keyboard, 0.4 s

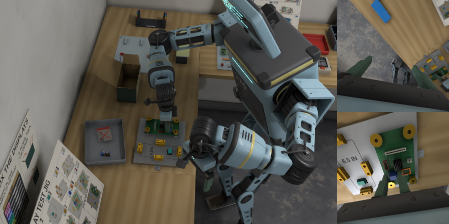R 64 1375 1272, 11 99 -1, 7 0 100, 25. L 144 1124 831, 0 100 0, -53 0 85, 110. Base. Camera 1430, 3 71 70, 100 -5 0

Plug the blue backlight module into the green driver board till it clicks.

R> r6 j2
